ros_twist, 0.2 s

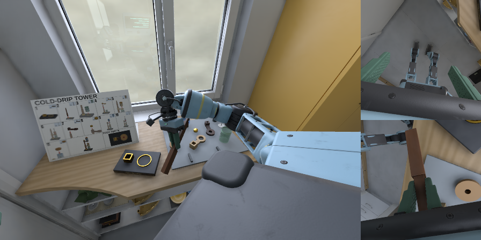R 421 -320 116, -39 16 -91, 92 -3 -40, 17. L 350 105 351, 0 0 -100, 0 -100 0, 110. Base. Head -48 36. Camera 166 -65 515, 54 -60 -59, -74 -67 0

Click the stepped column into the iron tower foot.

right_twist: {linear: {x: 0.072, y: 0.076, z: 0.049}, angular: {x: -0.51, y: 0.06, z: 0.49}}
right_gripper: {position: 0.000}
left_twist: {linear: {x: 0.000, y: 0.000, z: 0.000}, angular: {x: 0.00, y: 0.00, z: 0.00}}
left_gripper: {position: 0.110}
cmd_vel: {linear: {x: 0.000, y: 0.000}, angular: {z: 0.00}}
head: {pan: 0.00, tilt: 0.00}
